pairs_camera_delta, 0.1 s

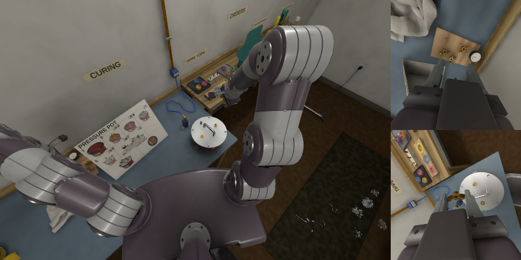R 152 -148 737, -1 9 100, 37 93 -8, 43. L -661 161 744, -13 44 89, -78 -60 19, 55. Base. Camera 882, 0 -50 -87

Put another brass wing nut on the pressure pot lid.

R: position x=+0 y=+0 z=+0 grip=-10 | L: position x=+12 y=+22 z=+18 rotation rx=-0.8 ry=-1.2 rz=-9.1 | base forward=+0 left=+0 turn_left=+0.0
